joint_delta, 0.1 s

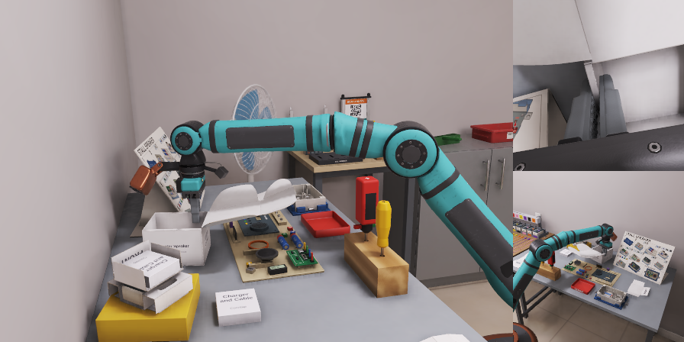R joints 28 34 58 0 88 -11, 876 -431 83, 0 0 -100, 29 96 0, 5. Camera 998 720 515, -24 -94 -26, -96 26 -4

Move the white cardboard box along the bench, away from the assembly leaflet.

R499497493501510501498
